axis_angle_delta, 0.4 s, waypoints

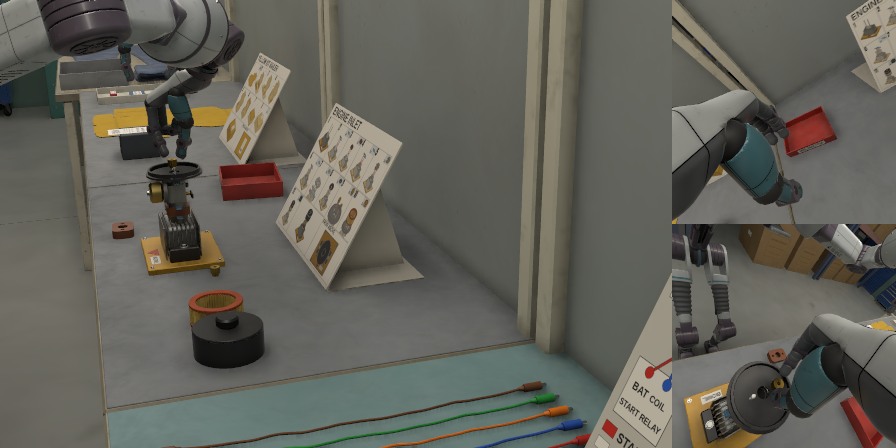R 596 -64 220, -1 -3 -100, -63 78 -2, 10, tips 22 37 153, 24 80 155, 8 54 92. L 608 360 314, 0 0 -100, -100 0 0, 70, tips 21 -13 153, 34 -103 155, 9 -103 154. Base. Camera 382 -1827 628, 28 91 -31, 95 -31 -3

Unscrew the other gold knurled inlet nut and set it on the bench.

right position: -0.2 0.0 -1.4; rotation: 0.02 -0.01 -1.00 45.5; gripper: 0.5; thumb: 0.0 0.2 0.0; index: 0.0 -0.4 0.0; middle: 0.0 0.0 0.0
left position: -0.1 0.0 0.0; rotation: -0.84 -0.12 -0.53 0.1; gripper: 7.0; thumb: 0.0 0.0 0.0; index: 0.0 0.0 0.0; middle: 0.0 0.0 0.0
base: 0.0 0.0 0.0
